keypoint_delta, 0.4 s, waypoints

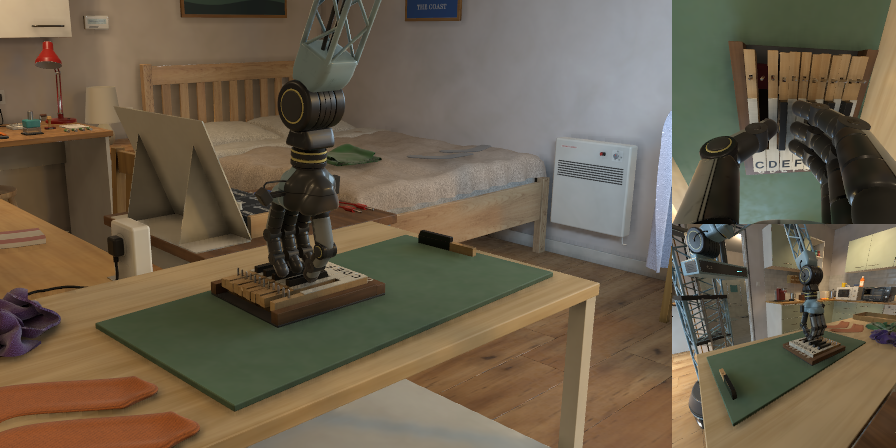R -57 396 1225, -6 100 7, -63 -10 77, 16, tips 0 -21 176, 30 19 178, 0 19 178, -30 18 178. Camera 473, 0 26 97, 100 0 0

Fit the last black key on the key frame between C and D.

R526485532506499496491499495t500500500i500499500m500500500r500500500
